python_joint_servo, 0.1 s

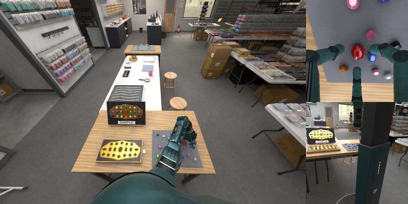R joints 46 32 58 -40 -92 -89, 352 -389 35, -1 0 -100, 75 66 -1, 55, tips 0 -36 153, 31 18 153, -31 18 153. Torso joints 791. Base. Head -19 45. Camera 107 -27 833, 67 -23 -71, -33 -94 0
arm.servo_j([0.809, 0.560, 1.017, -0.703, -1.606, -1.545])
arm.gripper.move(0.055)
arm.move_thumb(0.000, -0.036, 0.153)
arm.move_index(0.031, 0.018, 0.153)
arm.move_middle(-0.031, 0.018, 0.153)
torso.move(0.791)
base.move(0.000, 0.000, 0.000)
head.move(-0.339, 0.786)

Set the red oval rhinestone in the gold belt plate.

arm.servo_j([0.811, 0.555, 1.003, -0.699, -1.584, -1.529])
arm.move_thumb(0.000, -0.035, 0.152)
arm.move_index(0.031, 0.019, 0.153)
arm.move_middle(-0.031, 0.019, 0.153)
